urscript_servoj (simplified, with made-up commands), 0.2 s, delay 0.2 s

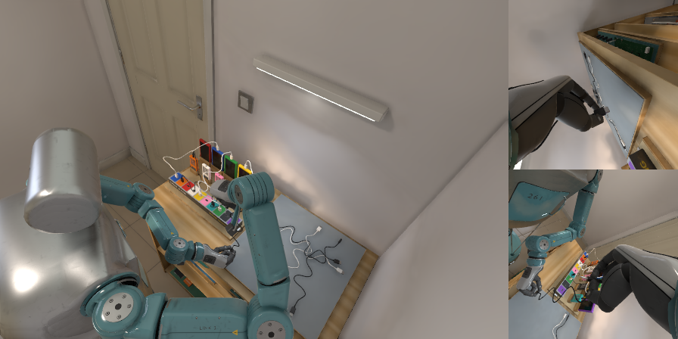R joints 93 46 -40 112 112 -94 -31, 399 -162 1233, 29 4 -96, -15 99 0, 0, tips 14 38 105, 19 53 107, 6 45 63. L joints 48 1 -91 96 -22 -66 3, 440 -137 879, 87 14 -47, -16 99 1, 3, tips 14 -34 124, 17 -58 125, 6 -45 63. Torso joints 319. Base. Camera 109 -509 1843, 52 48 -71, 74 -67 9
right: servoj([1.6151, 0.8079, -0.6968, 1.9463, 1.9541, -1.6450, -0.5490])
right: rq_move(255)
right: set_thumb([0.014, 0.038, 0.105])
right: set_index([0.019, 0.053, 0.107])
right: set_middle([0.006, 0.045, 0.063])
left: servoj([0.8441, 0.0232, -1.5877, 1.6815, -0.3881, -1.1565, 0.0602])
left: rq_move(248)
left: set_thumb([0.014, -0.034, 0.124])
left: set_index([0.017, -0.058, 0.125])
left: set_middle([0.006, -0.045, 0.063])
set_torso([0.319])
set_base([0.000, 0.000, 0.0000])

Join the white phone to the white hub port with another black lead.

right: set_thumb([0.020, 0.059, 0.092])
right: set_index([0.024, 0.032, 0.089])
left: servoj([0.9918, 0.1749, -1.5405, 1.9330, -0.1123, -1.0788, -0.0887])
left: rq_move(255)
left: set_thumb([0.020, -0.058, 0.115])
left: set_index([0.020, -0.035, 0.115])
set_base([0.000, 0.000, 0.0003])
